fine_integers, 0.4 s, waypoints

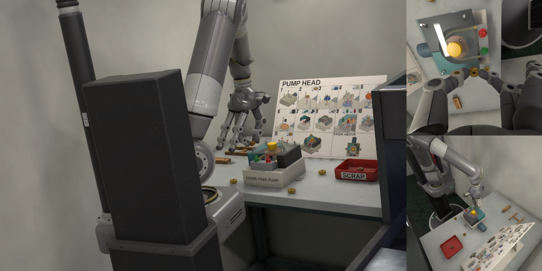R 546 42 147, 0 0 -100, -92 38 0, 18, tips 0 -22 175, 30 114 166, 0 19 177, -30 114 166. Camera -987 -661 597, 84 48 -24, 46 -87 -16
54558,4216,14703,17459,-26091,-64,1803,0,-2238,17537,3034,11406,16564,0,1895,17728,-3034,11388,16582

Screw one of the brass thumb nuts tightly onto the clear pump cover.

54652,4276,13150,14900,-27644,60,338,0,-1336,17218,3034,11448,16534,0,637,17251,-3034,11430,16551
